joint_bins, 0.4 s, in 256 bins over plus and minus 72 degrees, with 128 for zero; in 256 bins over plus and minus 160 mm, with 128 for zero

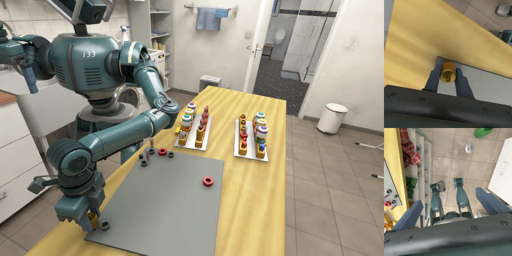R joints 122 27 -88 107 -58 97 -98, 347 -63 1152, 0 0 -100, 0 -100 0, 110. L joints 74 31 -69 67 -108 96 -62, 579 230 906, 0 0 -100, -100 7 0, 29. Torso joints 385. Base. Camera 870 473 1383, -85 -1 -52, -5 100 6

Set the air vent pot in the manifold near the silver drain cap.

128 128 128 128 128 128 128 255 133 130 130 132 131 134 130 3 128 128 128 128
